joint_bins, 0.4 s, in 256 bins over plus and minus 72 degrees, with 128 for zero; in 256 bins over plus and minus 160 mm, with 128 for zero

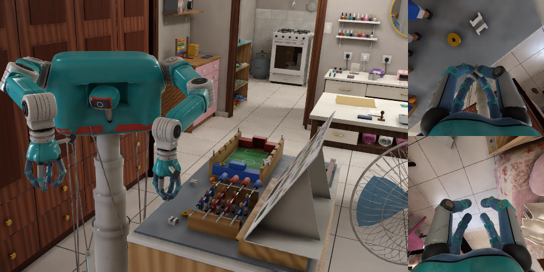R joints 97 27 -98 29 116 -87 31, 634 -220 164, -1 0 -100, 98 -21 -1, 27, tips 0 -20 123, 21 0 123, 0 20 123, -21 0 123. L joints 86 25 -83 52 -86 80 3, 583 123 65, 0 1 -100, 77 -64 -1, 15, tips 0 13 124, 14 0 123, 0 -15 123, -13 0 123. Torso joints 493. Base. Camera 1730 -147 675, -89 30 -33, 30 95 4

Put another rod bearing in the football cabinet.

128 128 128 128 128 128 128 55 128 128 128 128 128 128 128 128 128 128 128 128 134 135 131 136 131 135 130 0 128 128 128 128 128 128 128 128 128 128 128 128 128 128 128 128
